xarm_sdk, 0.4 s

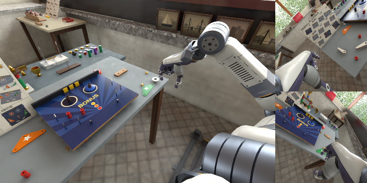R 382 -441 1007, 0 0 -100, 100 10 0, 38, tips 15 11 125, 15 83 126, 6 43 74, -10 40 66, -22 39 60. L 376 438 1006, 0 0 -100, -99 10 0, 72, tips 15 12 123, 15 -105 123, 6 -43 75, -10 -40 66, -21 -39 60. Base. Head -39 40. Camera 115 -54 1334, 59 -48 -65, -64 -77 0
right.set_servo_cartesian([382.2, -440.6, 1006.6, -180.0, 0.1, 95.6])
right.set_gripper_position(332)
right.move_thumb(14.8, 10.5, 124.8)
right.move_index(14.7, 82.8, 125.7)
right.move_middle(6.0, 43.3, 74.2)
right.move_ring(-9.7, 40.3, 66.1)
right.move_little(-21.5, 39.2, 59.8)
left.set_servo_cartesian([376.4, 438.4, 1005.5, -179.8, -0.1, -96.0])
left.set_gripper_position(636)
left.move_thumb(15.2, 12.4, 122.9)
left.move_index(15.0, -105.4, 123.4)
left.move_middle(6.2, -43.5, 74.5)
left.move_ring(-10.0, -40.0, 66.2)
left.move_little(-21.1, -38.9, 59.7)
base.move(0.0, 0.0, 0.0)
head.move(-39.5, 40.3)

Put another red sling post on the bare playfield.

right.set_servo_cartesian([382.4, -440.5, 1006.8, -180.0, 0.1, 95.5])
right.set_gripper_position(333)
right.move_thumb(14.9, 10.7, 124.8)
right.move_index(14.7, 83.0, 125.7)
right.move_middle(6.0, 43.3, 74.3)
right.move_ring(-9.8, 40.6, 65.3)
right.move_little(-21.3, 39.2, 59.9)
left.set_servo_cartesian([380.1, 430.9, 1006.4, -179.9, -0.2, -97.6])
left.set_gripper_position(585)
left.move_thumb(15.2, 6.4, 124.9)
left.move_index(15.0, -99.4, 125.4)
left.move_middle(6.0, -43.2, 74.7)
left.move_ring(-10.1, -40.0, 65.7)
left.move_little(-20.8, -38.9, 59.7)
